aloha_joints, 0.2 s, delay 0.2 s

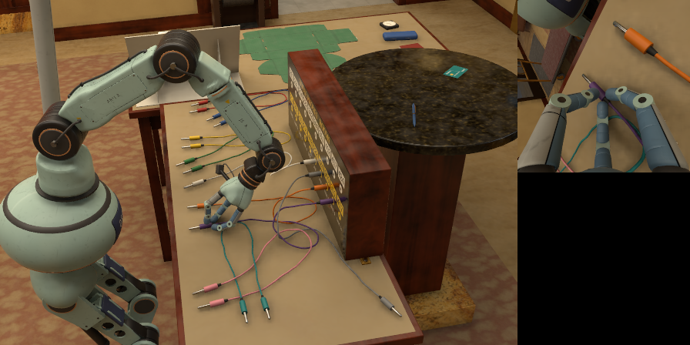R joints 12 45 96 -10 71 -10, 328 -126 15, -66 -5 -75, 75 6 -66, 13, tips 0 -16 147, 12 5 145, -13 5 145. Torso joints 278. Base. Camera 280 -1403 1085, 11 80 -58, 98 -17 -4
[0.212, 0.788, 1.682, -0.176, 1.245, -0.178, 0.09, 0.000, -0.016, 0.147, 0.012, 0.005, 0.145, -0.013, 0.005, 0.145, 0.278, 0.000, 0.000, 0.000]

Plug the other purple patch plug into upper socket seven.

[0.213, 0.797, 1.682, -0.176, 1.236, -0.177, 0.00, 0.000, -0.016, 0.147, -0.003, -0.002, 0.138, 0.004, -0.001, 0.138, 0.278, 0.000, 0.000, 0.000]
